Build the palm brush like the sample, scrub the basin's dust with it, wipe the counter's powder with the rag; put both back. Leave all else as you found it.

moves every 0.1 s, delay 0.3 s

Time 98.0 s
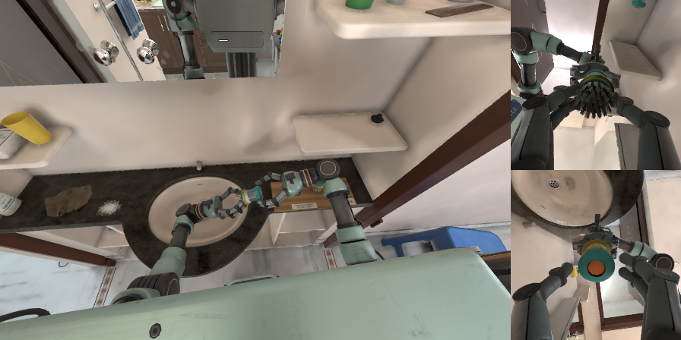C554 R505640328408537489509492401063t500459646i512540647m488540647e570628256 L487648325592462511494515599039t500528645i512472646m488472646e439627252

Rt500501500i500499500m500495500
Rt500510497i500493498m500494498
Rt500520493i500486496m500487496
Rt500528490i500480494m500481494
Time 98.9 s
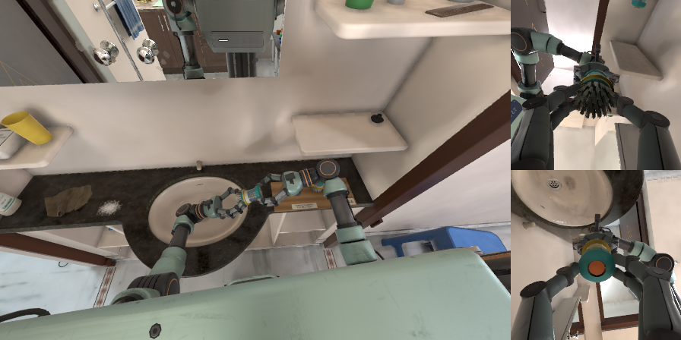C554 R505640328408537489509492401044t500469645i512531647m488530646e570628256 L487648325592462511494514599039t500528645i512472646m488472646e439627252

hold
R500499498495501500500 L500499499504498500500
R500499498486505498500 L500499499514494502500
R500500499474510496500 L500499499526490503500
R500500499463515495500 L499498499538485505500
R500500499454518494500 L499498499546481506500
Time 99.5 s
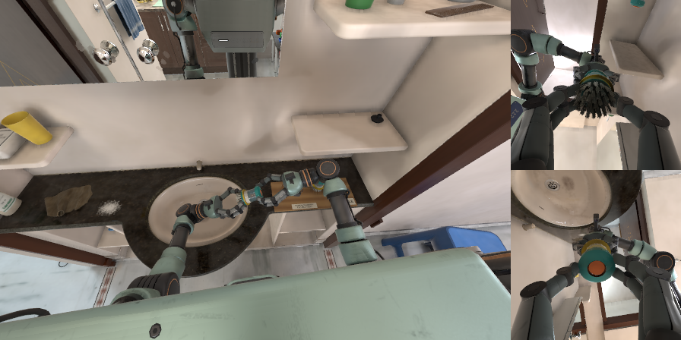C554 R505640328408536488507487401044t500469645i512531647m488530646e570628256 L487648325592462511492510599039t500528645i512472646m488472646e439627252

R500499498451519493500 L500498499549480507500
R500499498451519493500 L500499499549480507500
R500499498451519493500 L500499499549481507500
R500500498450520493500 L500499499550480507500
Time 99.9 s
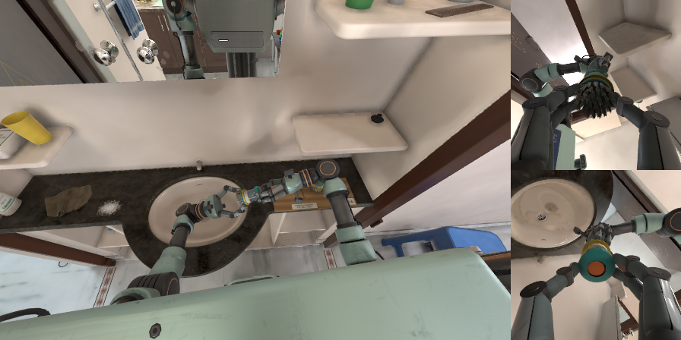C554 R505641328408536489484436425044t500469645i512531647m488530646e570628256 L487648325592462510472454585039t500528645i512472646m488472646e439627252

R499499498450520493500 L499499498550480507500
R499499498450520493500 L500499498550480507500
R499498498450520493500 L500499498550480507500
R500499498451519494500 L500500498549481507500
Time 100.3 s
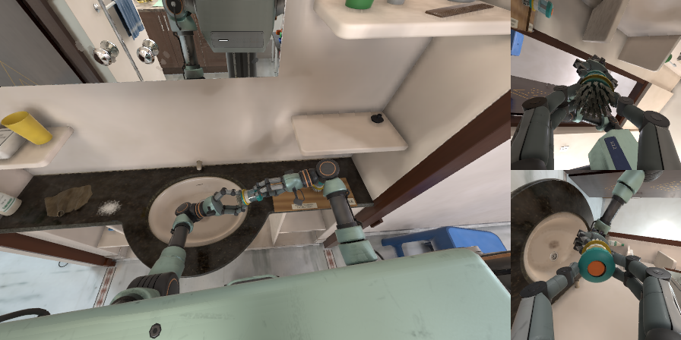C554 R505641327408537489464407491044t500469645i512531647m488530646e570628256 L487647325593464510463411525039t500528645i512472646m488472646e439627252

R500499498451519494500 L501500499549481507500
R499498498450520493500 L501500499550480507500
R499498499451520493500 L500500499550480507500
R499498498451520493500 L500499499550480507500
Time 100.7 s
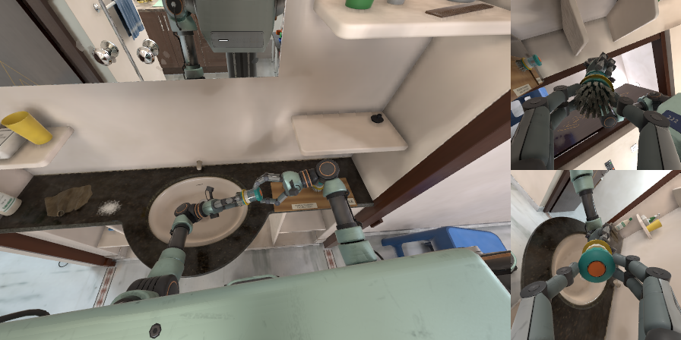C554 R505641327408536488465431563044t500469645i512531647m488530646e570628255 L487647325593465510474417450039t500528645i512472646m488472646e439628251

R499498498451519493500 L500499499549480508500
R499498498451519493500 L500500499549480507500
R499499499451519493500 L500500499549481507500
R500499499450520493500 L501500499550480507500
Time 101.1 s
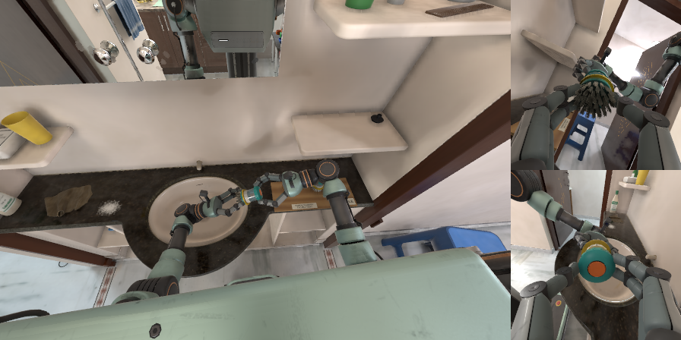C554 R504641327408537489486495599044t500469645i512531647m488530646e570628255 L487648325593465511501472404039t500528645i512472646m488472646e439628250

R500499499451520493500 L501500499549480507500
R499499499451520493500 L501500499549480507500
R499498499450520493500 L500499499550480508500
R499498500451519494500 L500499500549481508500
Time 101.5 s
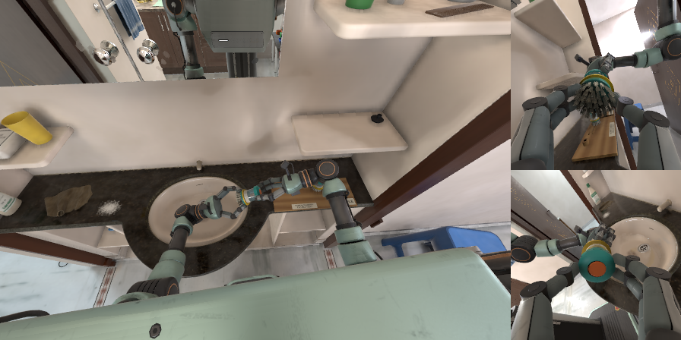C554 R504641327408537489518567572044t500469645i512531647m488530646e570628255 L487648325592464513531550419039t500528645i512472646m488472646e439628249

R499499500451519493500 L500499500549481508500
R499499500450520493500 L500499500550480507500t500477492i500520494m500519494
R500499499452519493500 L500499499549481507500
R500500499455518494500 L500499499545482507500
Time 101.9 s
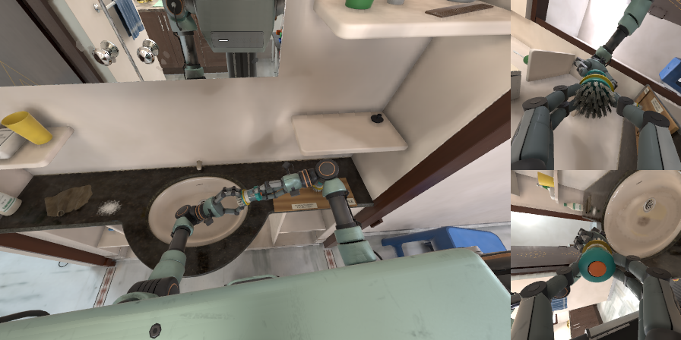C554 R504640327408536489535593511044t500470645i512531647m488530646e569628255 L487648325592463513539588473039t500528645i512472646m488472646e439628250

R500500499464514495500 L500498499537486506500
R500499499477509497500 L500498499524491504500
R500499499489505498500
L500499499503499500500
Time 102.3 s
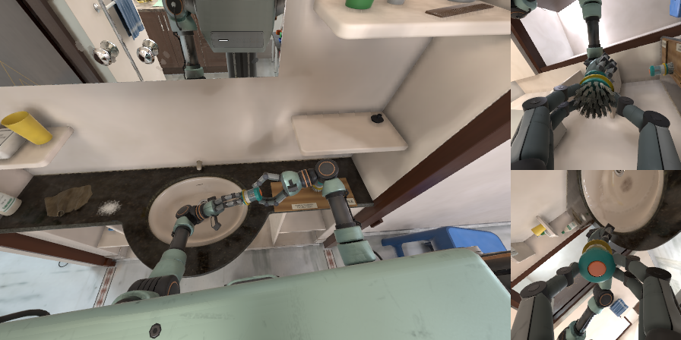C554 R504641327407536489535571439044t500469645i512531647m488530646e569628256 L487648325592462513527583548039t500528645i512472646m488472646e439628251

hold
R500499499499500500500
hold
hold
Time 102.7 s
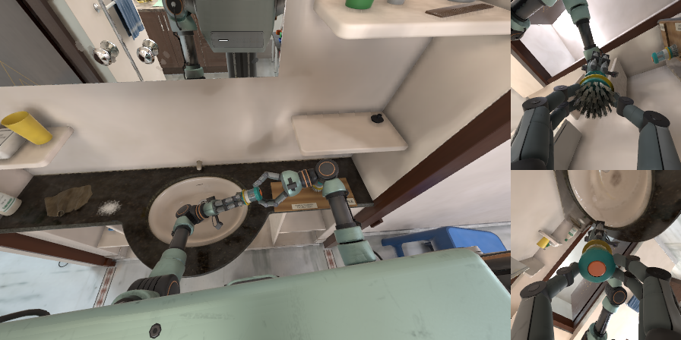C554 R504640327408536489534564431044t500469645i512531647m488530646e569628255 L487648325592462512525579557039t500528645i512472646m488472646e439628251

R499499499495502499500 L499499499507497501500
R499499499491504499500 L499499499512495501500
R500499499492503499500 L500499499509496501500
hold
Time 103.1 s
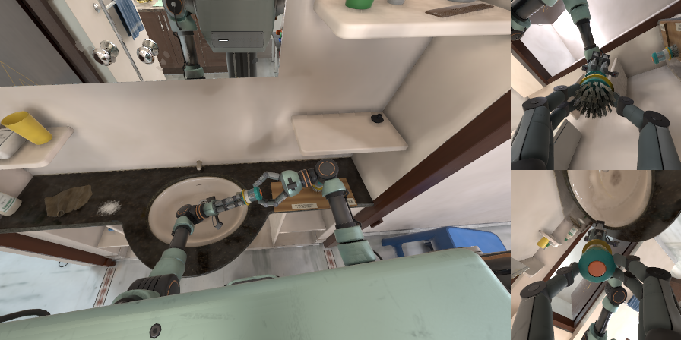C554 R504640327408536489533562429044t500469645i512531647m488530646e569628256 L487648325592462512524577559039t500528645i512472646m488472646e439628251

hold
hold
R500499498495502499500 L500498499506498501500
R500499499491504499500 L499498499509497501500
R500500499492503499500 L499499499508497501500
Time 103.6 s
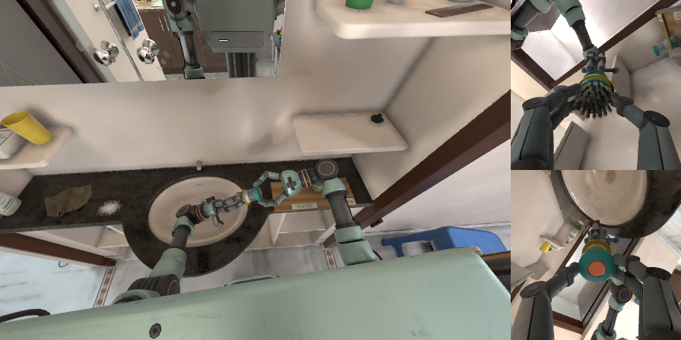C554 R504641328408536489532558425044t500469645i512531647m488530646e569628256 L487648325592462512521573565039t500528645i512472646m488472646e439628251

hold
hold
L500499499
R500498498t500519494i500485496m500484496
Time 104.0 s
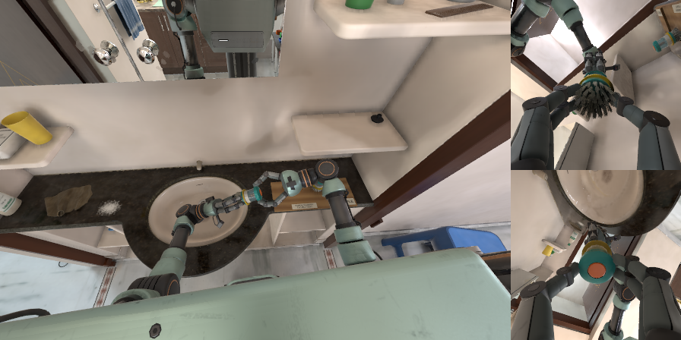C554 R504641328408536489530552420044t500469645i512530646m488531646e569628256 L487648325592462512519568571039t500528645i512472646m488472646e439627251

Rt500507499i500495499m500494499
Rt500499500i500501500m500501500
Rt500498500i500502500m500502500
Rt500498500i500503500m500503500
Rt500497500i500504500m500504500
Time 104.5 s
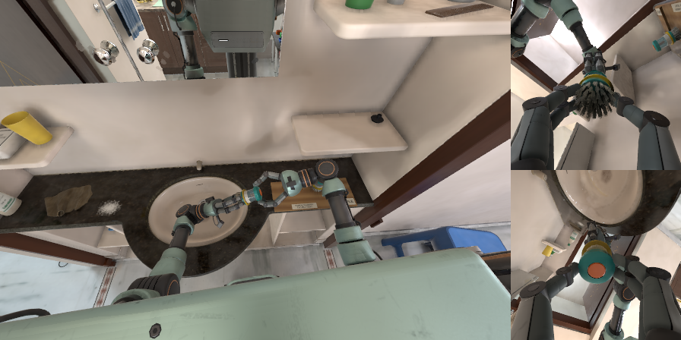C554 R504641328408536489530551420045t500468646i512530646m488531646e569628256 L487648325592462512519568571039t500528645i512472646m488472646e439627251

Rt500490500i500511500m500509500
Ri500509500
Rt500494500i500506500
hold
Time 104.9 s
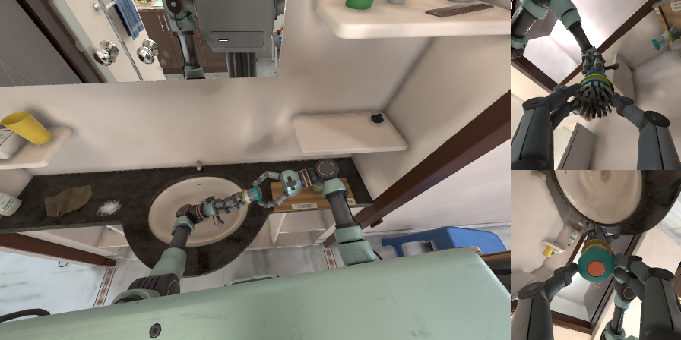C554 R504640327408536488530550419056t500463646i512536647m488536647e569628256 L487648326592462512518567572039t500528645i512472646m488472646e439627251

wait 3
R498500499503501499500
R496500498506502498500
R492501496512502496500
R488502495517503493500
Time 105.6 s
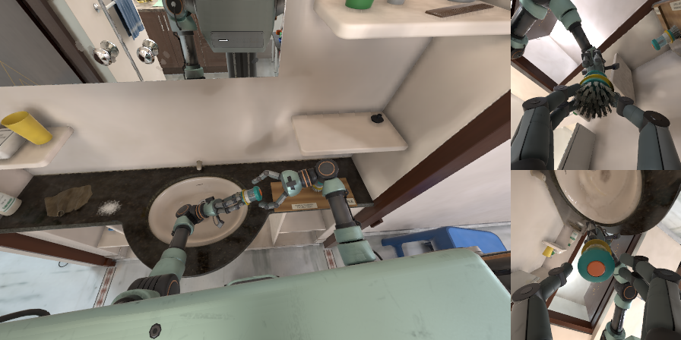C554 R504641327408537489530551419068t500457646i512542647m488541646e569629255 L487648325592462512518567572039t500528645i512472646m488472646e439627251

R486503495519503492500
R487503495518503492500
R490502496514502494500
R494501497509502496500
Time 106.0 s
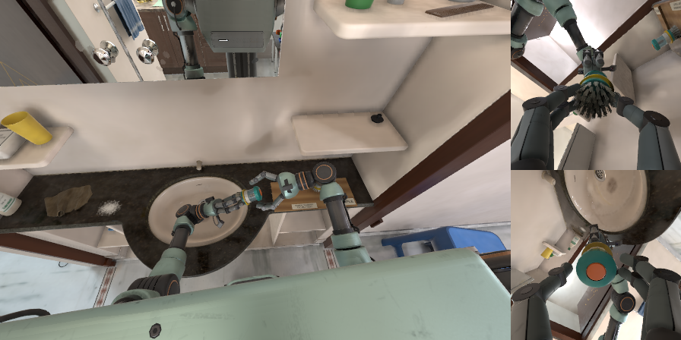C554 R501642327410543498531561427068t500457646i512542647m488541646e565629250 L487648325592462512518567572039t500528645i512472646m488472646e439628251

R498500499504501498500
R500500499501500499500
hold
hold
